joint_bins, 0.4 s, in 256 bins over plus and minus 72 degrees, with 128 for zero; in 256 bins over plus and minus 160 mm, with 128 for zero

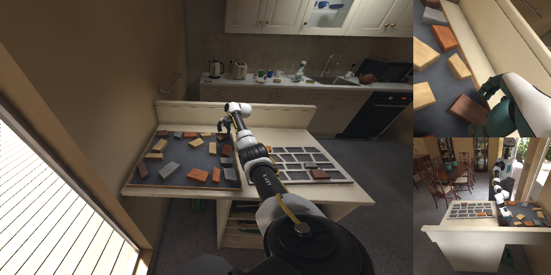R joints 55 41 45 40 -71 -27, 578 -599 945, 0 0 -100, 100 -4 0, 53, tips 15 13 124, 24 81 125, 6 81 125, -10 40 67, -21 39 60. Torso joints 348. Base. Head -38 36. Camera 79 -60 1463, 62 -49 -61, -61 -79 2

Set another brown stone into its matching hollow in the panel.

128 126 121 128 135 124 143 128 128 128 128 128 128 128 128 128 128 128 128 128 128 128 128 128 128 128 128 128
